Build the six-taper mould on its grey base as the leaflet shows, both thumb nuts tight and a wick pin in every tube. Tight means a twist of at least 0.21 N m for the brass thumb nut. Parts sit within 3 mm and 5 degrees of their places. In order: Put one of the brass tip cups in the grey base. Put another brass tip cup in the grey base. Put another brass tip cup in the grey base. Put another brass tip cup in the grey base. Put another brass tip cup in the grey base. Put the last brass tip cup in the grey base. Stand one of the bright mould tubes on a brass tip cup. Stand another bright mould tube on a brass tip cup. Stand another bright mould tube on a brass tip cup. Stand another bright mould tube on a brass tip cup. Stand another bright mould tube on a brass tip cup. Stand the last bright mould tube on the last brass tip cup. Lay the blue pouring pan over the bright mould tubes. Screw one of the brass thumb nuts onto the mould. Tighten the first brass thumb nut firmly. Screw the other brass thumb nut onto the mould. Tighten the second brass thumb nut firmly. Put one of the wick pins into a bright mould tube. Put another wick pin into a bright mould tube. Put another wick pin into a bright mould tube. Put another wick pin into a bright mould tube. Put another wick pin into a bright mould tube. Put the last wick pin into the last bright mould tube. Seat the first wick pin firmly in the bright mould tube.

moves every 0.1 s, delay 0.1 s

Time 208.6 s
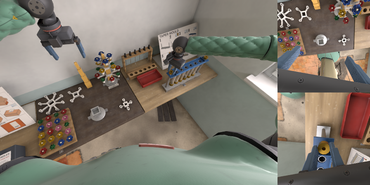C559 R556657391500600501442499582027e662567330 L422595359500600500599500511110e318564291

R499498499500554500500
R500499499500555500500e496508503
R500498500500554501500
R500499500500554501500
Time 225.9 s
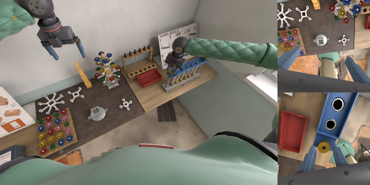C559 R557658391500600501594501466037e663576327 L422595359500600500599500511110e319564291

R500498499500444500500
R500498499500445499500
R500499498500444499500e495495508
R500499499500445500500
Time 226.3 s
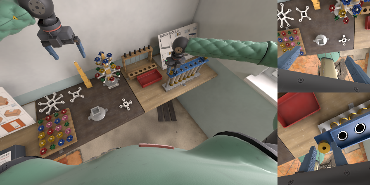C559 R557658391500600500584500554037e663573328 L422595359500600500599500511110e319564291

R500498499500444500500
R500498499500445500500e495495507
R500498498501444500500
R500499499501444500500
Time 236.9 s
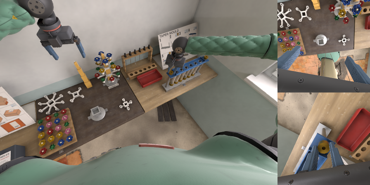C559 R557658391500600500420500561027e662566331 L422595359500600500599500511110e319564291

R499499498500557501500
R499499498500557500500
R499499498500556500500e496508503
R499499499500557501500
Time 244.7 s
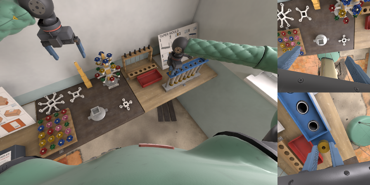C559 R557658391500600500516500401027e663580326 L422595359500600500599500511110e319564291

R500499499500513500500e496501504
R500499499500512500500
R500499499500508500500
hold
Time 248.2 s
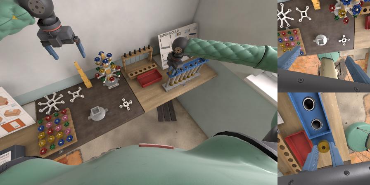C559 R557658391500600500530500405027e663579326 L422595359500600500599500511110e319564291

R500498499500513500500
R500498499500514500500
R500498499500514500500
R500498499500514500500
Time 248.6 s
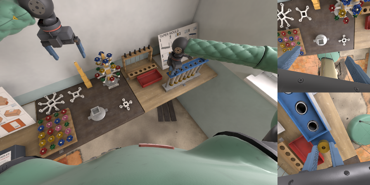C559 R556658391500600500511500401027e663580326 L422595359500600500599500511110e319564291

R500498499500512500500
R500498499500507500500
R500498499500503500500
hold
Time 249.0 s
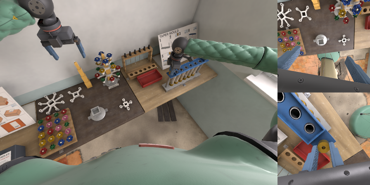C559 R556658391500600500499500400027e663581325 L422595359500600500599500511110e319564291

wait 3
R501498498
R501497498
hold
hold
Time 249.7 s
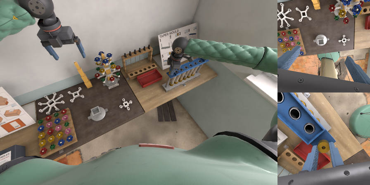C559 R557658391500600500499500400027e663581325 L422595359500600500599500511110e319564291

R501497498500500500510
R501497498500498500500
R501497498500487500500e496497506
R500498499500475500500
R500499499500463500500
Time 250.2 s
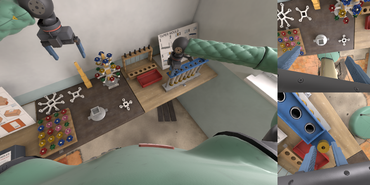C559 R557658391500600500511500401037e663580326 L422595359500600500599500511110e319564291

R500499500500455500500
R500499500500460500500e496496507
R500499499500470500500
R500498498500484500500
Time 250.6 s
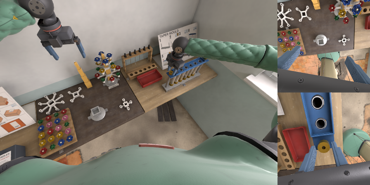C559 R557658391500600500563500422037e663577326 L422595360500600500599500511110e319564291

R500498498
hold
hold
R500499499500500500463
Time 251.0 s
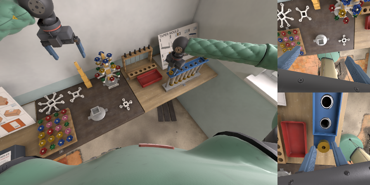C559 R557658391500600500570500428037e663577326 L422595359500600500599500511110e319564291

hold
hold
hold
R500499499500503500500
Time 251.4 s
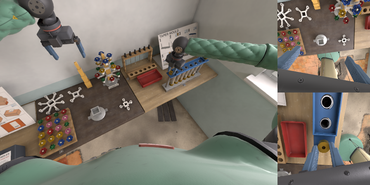C559 R557658391500600500570500429027e663577326 L422595359500600500599500511110e319564291

R500499499500508500500
R500499499500512500500
R500499499500513500500
R500499499500514500500
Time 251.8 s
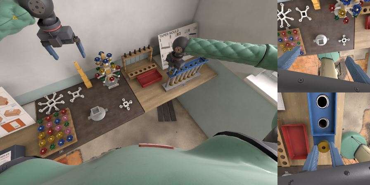C559 R557658391500600500557500418027e663578326 L422595359500600500599500511110e319564291

R500499499500514500500
R500499499500514500500
R500499499500513500500
R500499499500513500500e496500505
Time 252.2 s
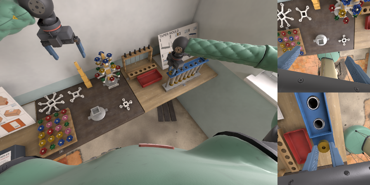C559 R557658391500600500539500408027e663579326 L422595359500600500599500511110e319564292

R500499499500513500500
R500499499500513500500
R500499499500513500500
R500499498500513500500
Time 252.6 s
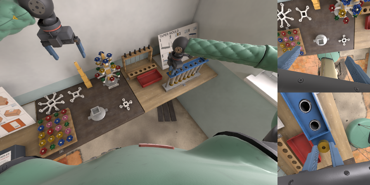C559 R557658391500600500521500402027e663579326 L422595360500600500599500511110e319564292

R500499498500514500500
R500499498500514500500
R500499498500513500500
R500499498500510500500
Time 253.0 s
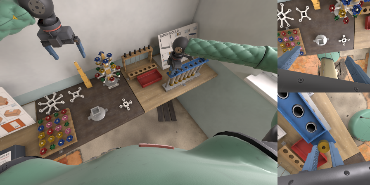C559 R557658391500600500502500400027e663580325 L422595359500600500599500511110e319564291

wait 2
R500499498500500500500
hold
R500499498500500500510
hold
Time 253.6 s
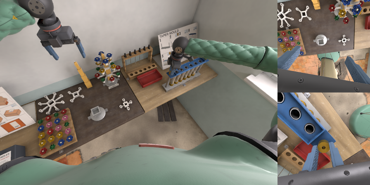C559 R557658391500600500499500400035e663580325 L422595359500600500599500511110e319564291

R500499498500493500500
R500498499500481500500
R500498499500468500500e495495508
R500499499500457500500
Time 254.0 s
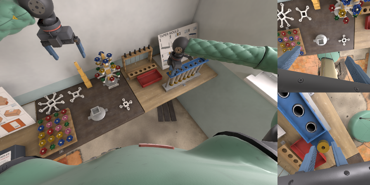C559 R557658391500600500525500403037e663579326 L422595359500600500599500511110e319564292

R500498500500457500500
R500499499500464499500
R500498499500477500500
R500498499500490500500
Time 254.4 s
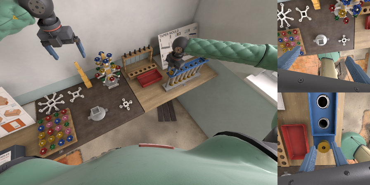C559 R557658391500600500569500427037e663578326 L422595359500600500599500511110e319564291

hold
hold
R500499498500500500463
hold
hold
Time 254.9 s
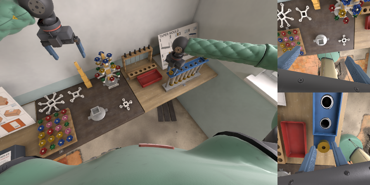C559 R557658391500600500570500429027e663578326 L422595359500600500599500511110e319564291

hold
R500498499500501500500
R500498499500506500500
R500498499500511500500
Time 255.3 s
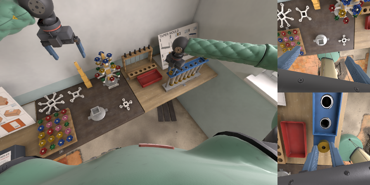C559 R557658391500600500568500427027e663578326 L422595359500600500599500511110e319564291

R500498499500513500500e496500505
R500498499500514500500
R500498499500514500500
R500498499500514500500
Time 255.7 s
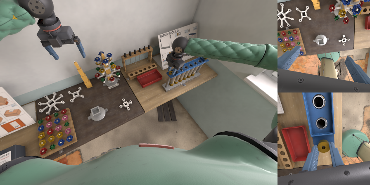C559 R557658391500600500550500413027e663578326 L422595359500600500599500511110e319564291

R500498499500513500500
R500498499500513500500
R501498499500513500500
R501498499500513500500
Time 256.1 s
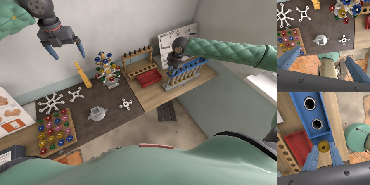C559 R557658391500600500533500406027e663579326 L422595359500600500599500511110e319564291

R501498499500514500500
R500498499501514500500
R500498499501514500500
R500498499500513500500
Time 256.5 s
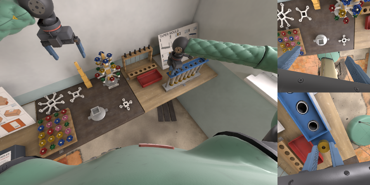C559 R557658391500600500516500401027e663580325 L422595359500600500599500511110e319564291

R500499499500499500500
hold
hold
hold
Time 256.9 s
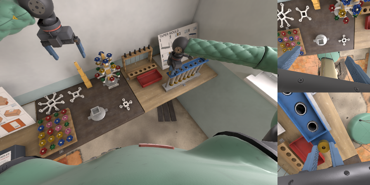C559 R557658391500600500516500401027e663580326 L422595360500600500599500511110e319564292

hold
R500497499500504500500
R500497499500508500500
R500497499500508500500
hold
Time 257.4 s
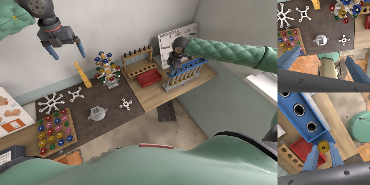C559 R557658391500600500510500400027e663581325 L422595359500600500599500511110e319564291

hold
R500498499500500500500 L500497498
hold
hold
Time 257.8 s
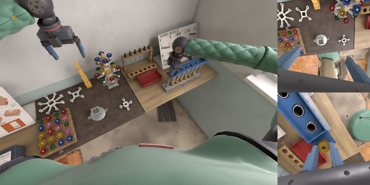C559 R557658391500600500509500400027e663581325 L422595359500600500599500511110e319564291

hold
R500498499500500500516
hold
hold
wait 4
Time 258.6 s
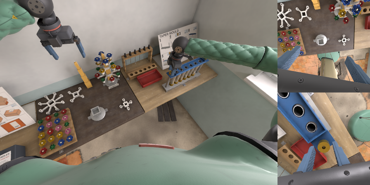C559 R557658391500600500509500400043e663581325 L422595359500600500599500511110e319564292

R500492498
R499484499501500500485
R496475506501495499500
R491470514501488498500
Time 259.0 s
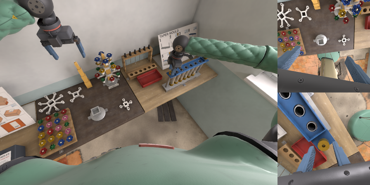C559 R556654392500600500510500400037e663579326 L422595359500600500599500511110e319564291

R483473526501482497500
R477481537501480496500e466498538
R473488544501479496500e461498541
R472492546501479497500e459499539
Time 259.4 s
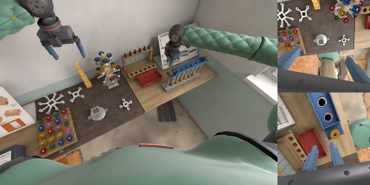C559 R549644405504600502535500406028e652577339 L422595360500600500599500511110e319564292

R473495545502479497500e459500536
R474497544503479497500e459500533
R473497545503479497500e456500533
R474498544503479497500e457499530
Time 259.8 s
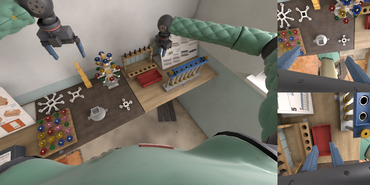C559 R538643424507600506562500422028e637576351 L422595359500600500599500511110e319564291

R473498546503479498500
R474499546503479498500
R474500546504479498500
R474501546504479499500e454499523 L501498499
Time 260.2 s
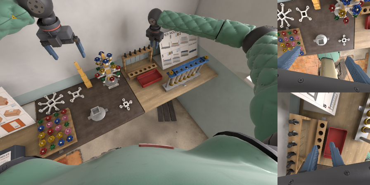C559 R525643446508599512585500448028e621575362 L422595359500600500599500511110e319564291

R475507545504479499500e453501521
R478513542504480499500e454505518
R484521530504483499500
R491526519504485500500
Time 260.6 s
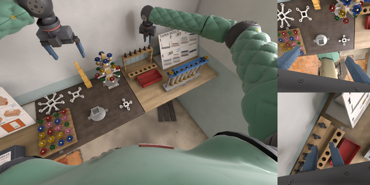C559 R516647462506598518596500471028e606575368 L423595359500600500599500511110e319564291

R497524508503491500500
R501517501501496500500
R501507498
R501502498
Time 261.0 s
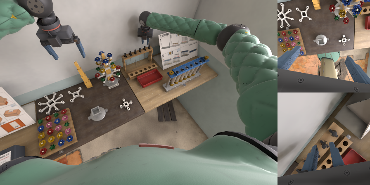C559 R514656466504598521598499482028e604579368 L423594358500600500599500511110e319564291

R501499499
hold
hold
hold
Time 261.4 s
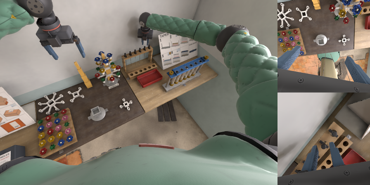C559 R514657466504598521598500482028e604580368 L423594359500600500599500511110e319564291

hold
R503499499
hold
hold
R501498498
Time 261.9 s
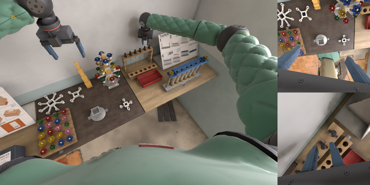C559 R515657466504598521598500482028e604580368 L423594359500600500599500511110e319564291

hold
R500500498
R499504498
R499509497
R499515497
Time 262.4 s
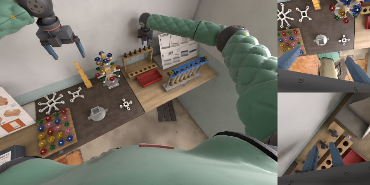C559 R514659465504598521598500482028e604581368 L423594359500600500599500511110e319564291

R499517497
R500513498e486508502
R501506499501500501472
hold
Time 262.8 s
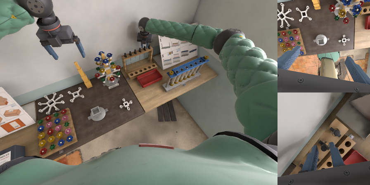C559 R513665465504598521598500482028e603583367 L423594359500600500599500511110e319564291

R502499499500500500500
hold
R501499499
hold
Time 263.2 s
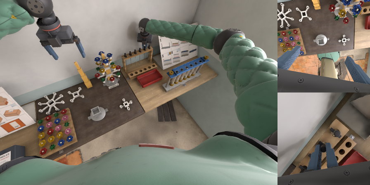C559 R513665465504598521598500482012e602583368 L423594359500600500599500511110e319564291

R501495499
R502487499
R502475499500497500500
R501459498500491500500
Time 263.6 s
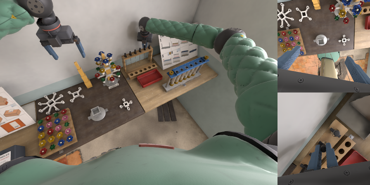C559 R514658465503598521599500485012e604581367 L423595359500600500599500511110e319564290

R500447498500485500500e502477505
R500440498500481500500e503473505
R501440499500480500500e502475504
R500442498500480500500e502477503
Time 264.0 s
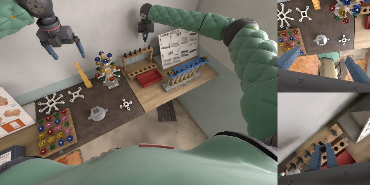C559 R513637465498598522600500509012e609570368 L423595359500600500599500511110e319564291

R505449494500481500500e505480501
R514456484499481500500
R524465473499481500500
R532476462500481500500
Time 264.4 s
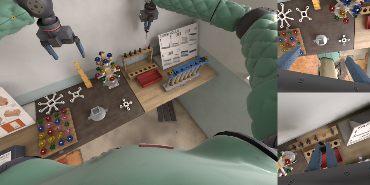C559 R518619459493598520593499537012e620562364 L423595359500600500599500511110e320564290

R536484457500481501500e543497477
R539489454500480501500e544497474
R538492454499480500500
R538494453499479499500
